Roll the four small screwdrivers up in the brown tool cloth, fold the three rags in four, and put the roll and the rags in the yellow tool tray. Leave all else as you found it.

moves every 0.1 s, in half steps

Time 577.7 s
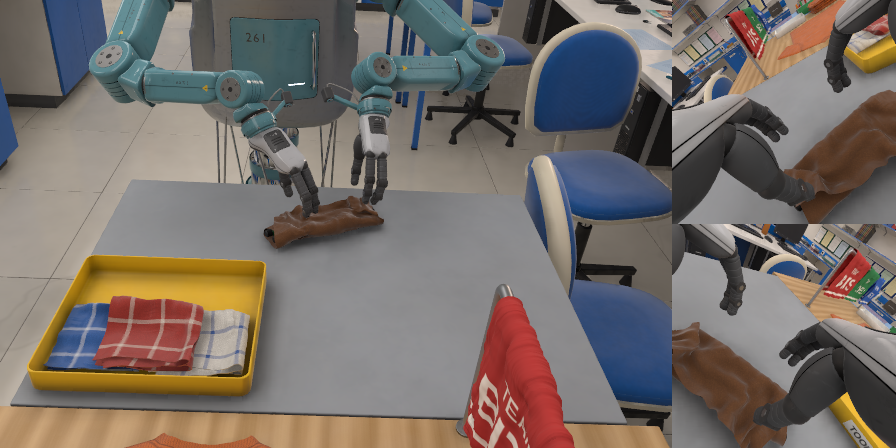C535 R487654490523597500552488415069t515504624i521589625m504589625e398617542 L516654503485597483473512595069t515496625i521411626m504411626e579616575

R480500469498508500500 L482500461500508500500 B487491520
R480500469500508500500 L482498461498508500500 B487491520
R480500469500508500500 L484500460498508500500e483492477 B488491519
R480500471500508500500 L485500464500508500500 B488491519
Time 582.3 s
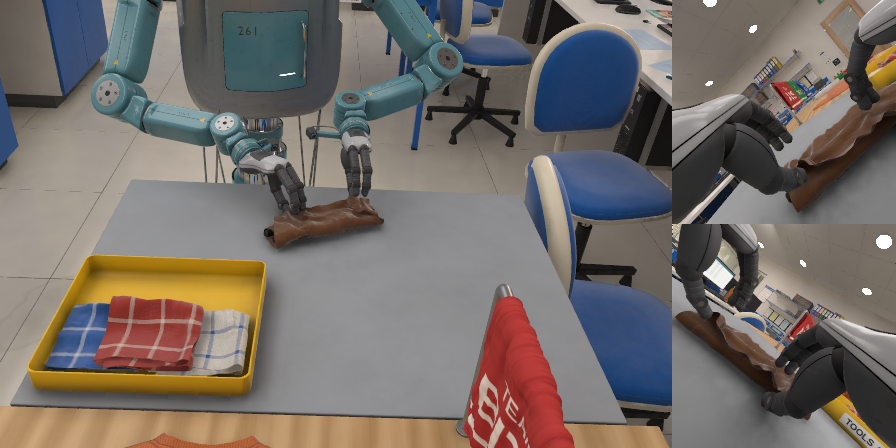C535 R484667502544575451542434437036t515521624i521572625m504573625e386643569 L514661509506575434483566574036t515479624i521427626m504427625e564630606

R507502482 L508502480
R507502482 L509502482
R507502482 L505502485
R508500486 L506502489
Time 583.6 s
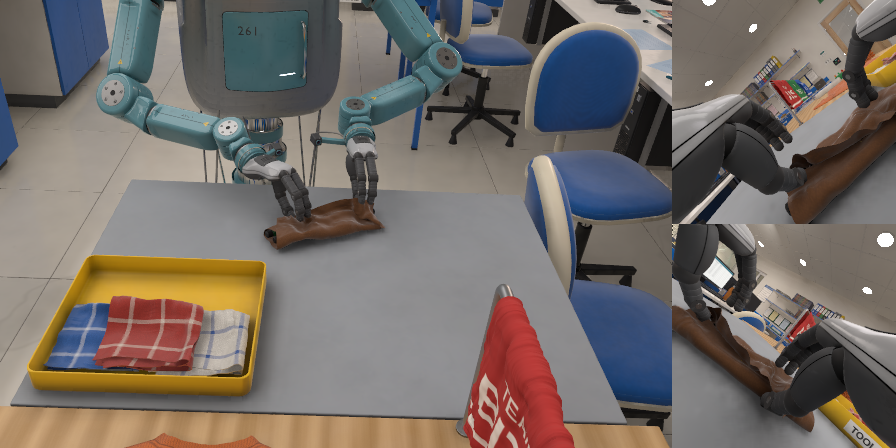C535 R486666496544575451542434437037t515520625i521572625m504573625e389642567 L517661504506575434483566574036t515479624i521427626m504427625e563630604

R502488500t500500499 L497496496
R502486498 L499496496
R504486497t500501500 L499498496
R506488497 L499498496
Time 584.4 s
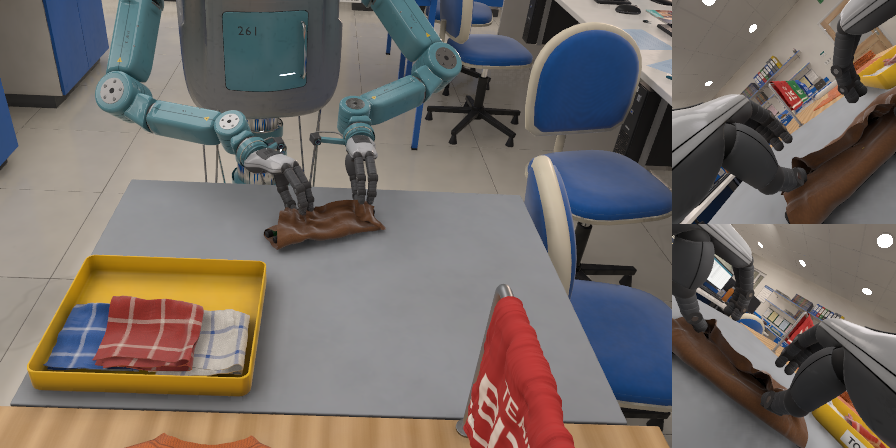C535 R488662495544575451542434437036t515521625i521572625m504573625e390640564 L516660503506575434484566574036t515479624i521427626m504427625e563630602

L500500500
hold
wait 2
R498502502t500502500m500499500 L498502502t500499500i500502500m500501500
R497504505t500506500i500496500m500495500 L499504504t500495500i500506500m500505500
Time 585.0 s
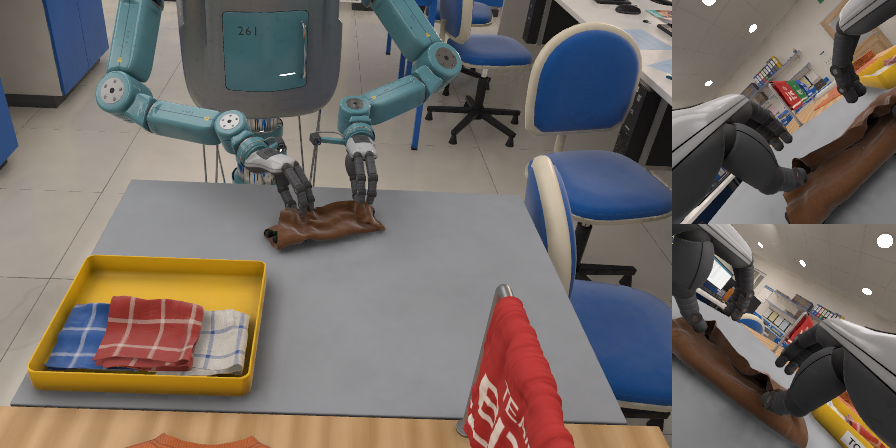C535 R488662495544575451542434437036t515522625i521572625m504573625e390640564 L516660503506575434483566574036t515479624i521428626m504428625e562630603

R497504505 L499504506
R497504505t500506500i500496500m500495500 L499504506t500496500i500506500m500505500
R497506505t500505500i500496500m500495500 L499506504t500496500i500506500m500505500
R497506505t500505500i500496500m500495500 L499506504i500506500m500505500e502498500
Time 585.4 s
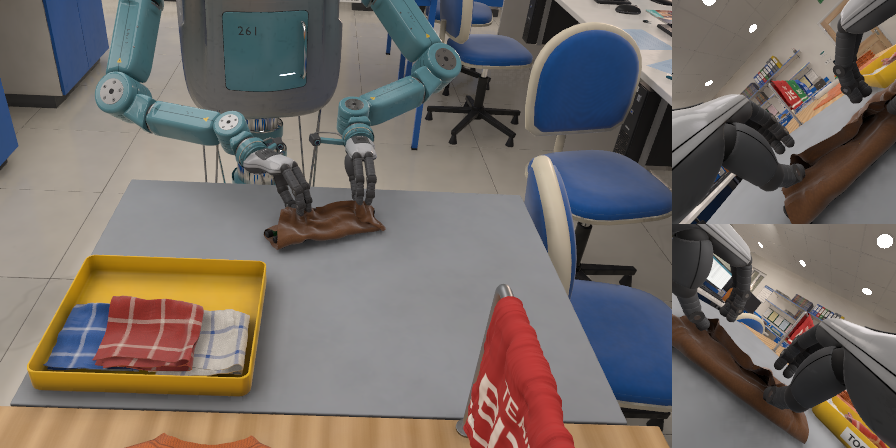C535 R487663496544575451542434437023t515529625i521567625m504566626e389641565 L516661504506575434483566573024t515473624i521435626m504434625e562630603

R497504505t500505500i500496500m500494500 L499504504t500496500i500506500m500505500e502496500
R497504505t500505500i500495500m500494500 L499504504t500496500i500506500m500505500e502500502
R497504505t500505500i500495500m500494500 L499504506t500496500i500506500m500505500e500502502
R497506505t500506500i500495500m500494500 L499504504t500496500i500506500m500505500
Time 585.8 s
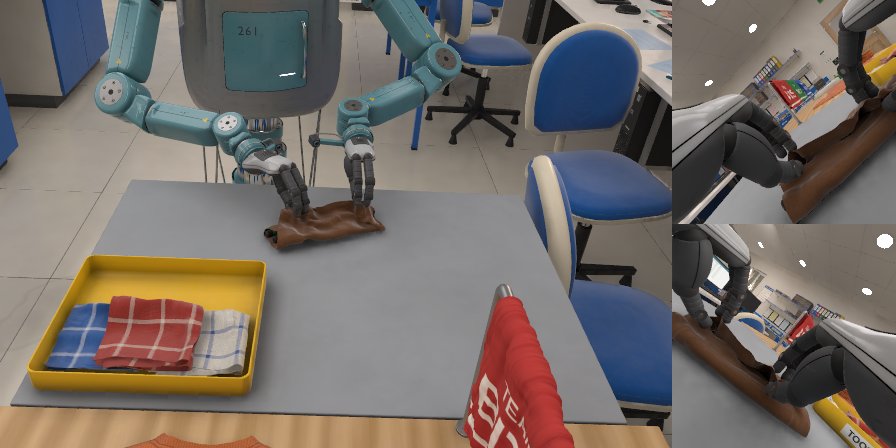C535 R486664497544575451542434437012t516534625i521562625m504560626e388641566 L516662505506575434483566574014t516469624i521442626m504439625e563630604

Rt500506500i500495500m500494500 L498502502t499496500i500507499m500505500
Rt499506500i500495500m500494500 Lt499496500i500507499m500505500
Rt499506500i500495500m500494500 Lt500496500i500506499m500505500
Rt500506500i500495500m500494500 Lt500496500i500504499m500505500
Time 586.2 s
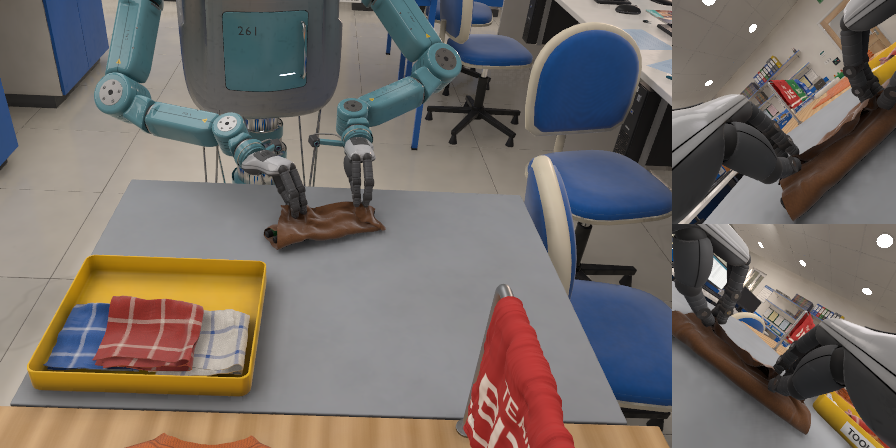C535 R486664498544575451542434437000t515541625i521556626m504552626e388642567 L516663505506575434483566574001t515464624i521450625m504446625e563630604

Rt500506499i500494500m500494499 Lt500495500i500503499m500505500
Ri500493499 Lt500494500m500505500
Ri500492498 Lt500494500m500504500
Rt501514496i499492497m501495497 Lt501492499
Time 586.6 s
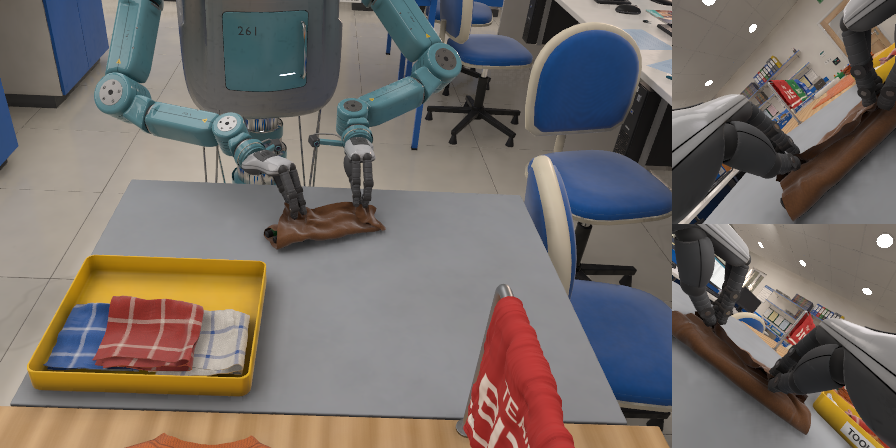C535 R486664498544575451542434437000t515540626i522552626m503549626e388642567 L516663505506575434483566574000t514462625i522450625m504452626e563630604

Rt502522493i498488495m501493496 Lt501491499
Rt503527490i497485493m501491495 Lt501493498m500502499
Lt502486494i498509496m500505497
Rt503525490 Lt503479491i498514494m501507496
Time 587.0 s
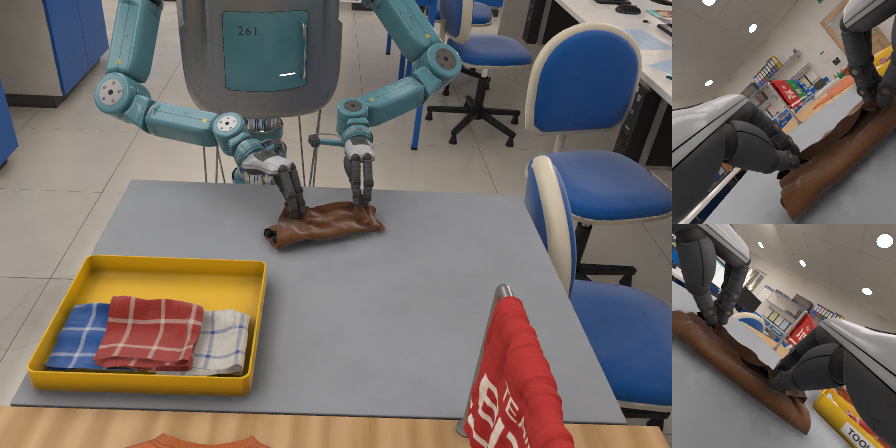C535 R486664498544575451542434437000t513543625i518553626m502548626e388642567 L516663505506575434483566574000t514460625i521449626m504453626e563630604

Lt503477490i498515493m501507496
Rm503492496
Li497515494
Li496514494
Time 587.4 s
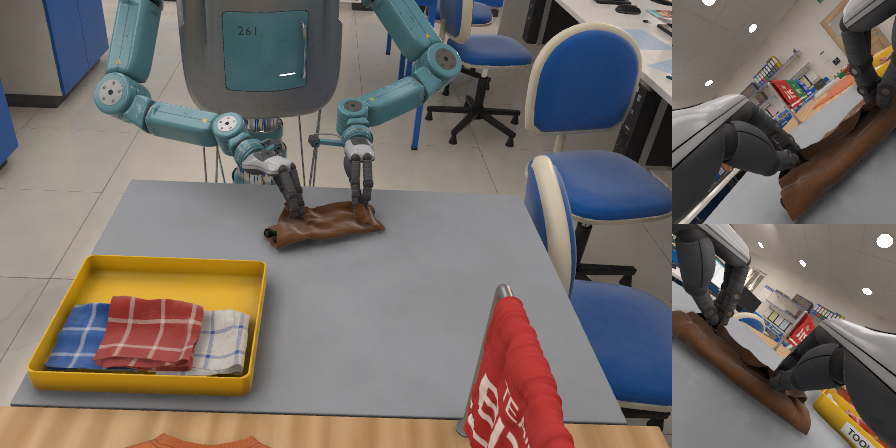C535 R486664498544575451542434437000t514543625i517554626m504549626e388642567 L516663505506575434483566574000t514459625i522450626m504455624e563630604

hold
Li501515494
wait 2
R500496500 L498496502
R498492502 L499494506
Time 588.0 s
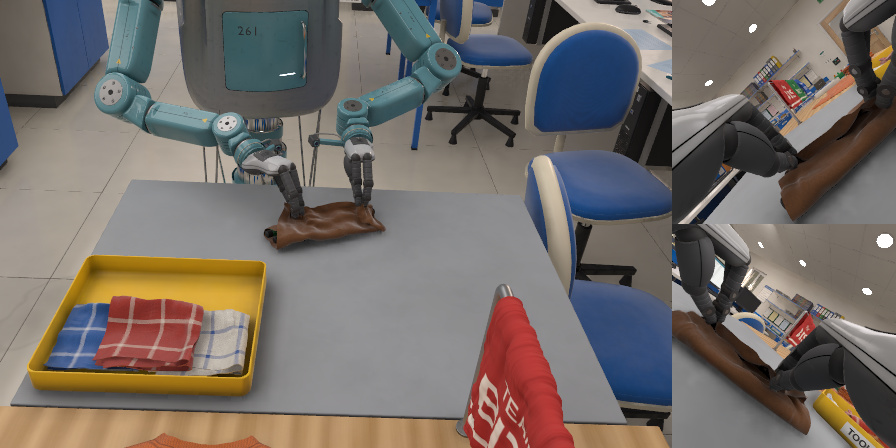C535 R486664498544575451542434437000t514543626i517554626m504549627e388642566 L516662505506575434484566574000t512460625i517450625m504455625e563630604

R497488507 L498490509
R496488509 L496490511
R496490509 L494492513
R494492509e489494498 L495496515
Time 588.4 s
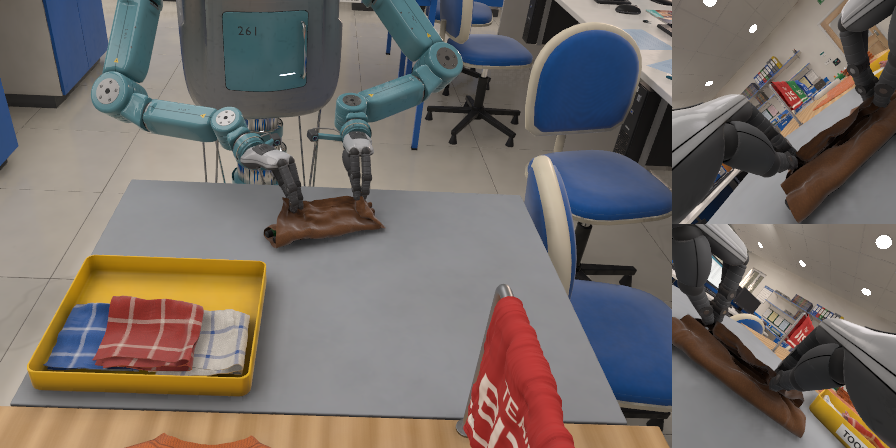C535 R485661499544575451542434437000t514543626i517554626m504549627e386641566 L515660508506575434483566574000t512460625i517450625m504455625e564630605

R494494511e487496498 L495496517
R494494513e490500502 L494498520
R494498513e491502506 L493500518
R492498512e491502506 L495498515
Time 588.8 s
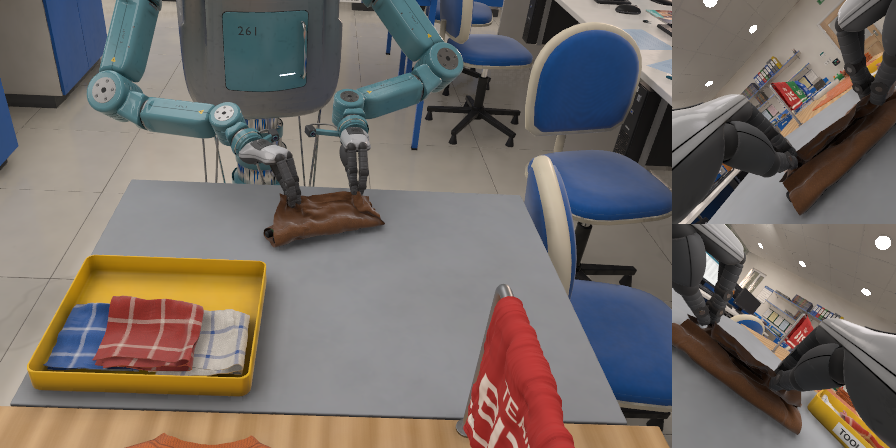C535 R484660502544575451542434437000t514543626i517554626m504549627e384641567 L513660511506575434483566574000t512460625i517450625m504455625e564631606

R494498509e491502504 L495498515
R496498509e494502503 L494500513
R497500507e496500503 L496500509
R497500505 L497500507
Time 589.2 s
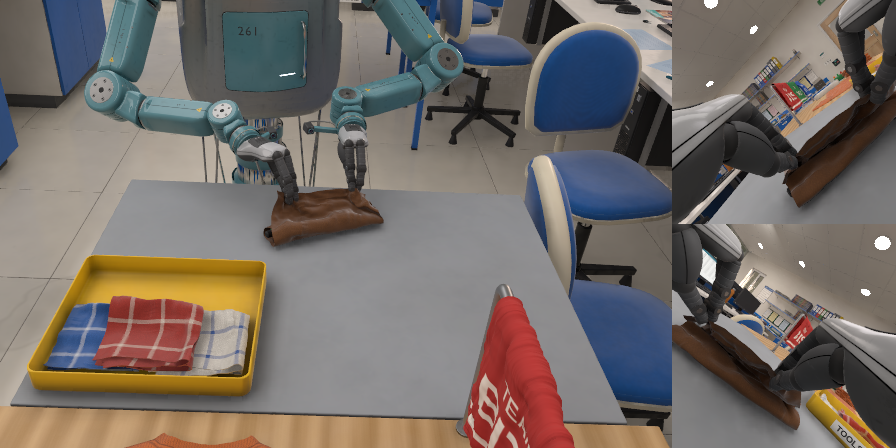C535 R483660504544575451542434437000t514543626i517554626m504549627e383641567 L512659514506575434483566573000t512460625i517450625m504455625e565631607

hold
hold
hold
R498500502 L498500502
R497500505 L497500507
